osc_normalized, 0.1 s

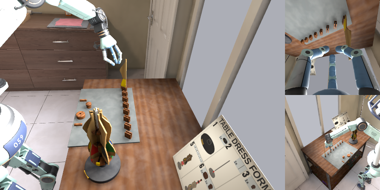R 472 415 242, 39 -22 -90, 78 59 19, 20, tips 0 -18 146, 16 9 146, -16 9 147. Base. Camera 554 -508 717, 8 79 -61, 100 -4 7

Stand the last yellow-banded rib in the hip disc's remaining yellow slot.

[0.000, 0.124, -0.074, -0.096, 0.012, 0.155, 0.72, 0.000, 0.000, 0.000, 0.000, 0.000, 0.000, 0.000, 0.000, 0.000, 0.000, 0.000, 0.000]
